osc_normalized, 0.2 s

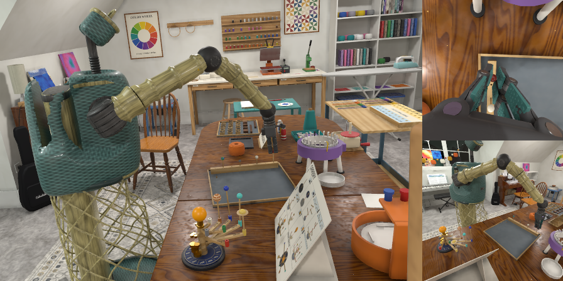R 910 4 873, 9 -5 -99, -44 -90 0, 10. Base. Camera 132 -1646 1560, 24 92 -32, 96 -27 -8

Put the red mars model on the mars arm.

[0.002, -0.001, 0.071, 0.000, 0.000, 0.000, 1.00, 0.000, 0.000, 0.000]
